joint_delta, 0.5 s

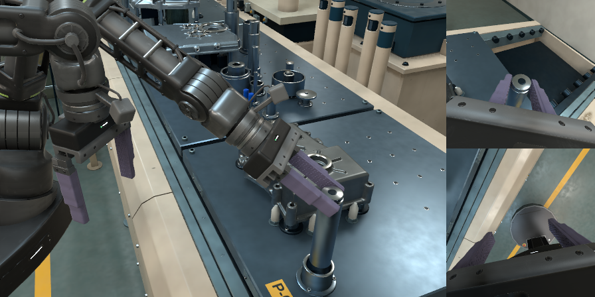R joints -68 26 -26 90 -4 80 44, 384 79 204, 0 0 -100, 0 -100 0, 110. L joints -46 26 -49 101 -27 4 27, 721 212 201, 84 3 -54, 3 -100 -1, 37. Torso joints 595. Camera 764 -300 617, -34 76 -55, 91 41 0

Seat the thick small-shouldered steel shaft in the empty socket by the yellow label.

R499499500501500499501500 L506533486531513435506463
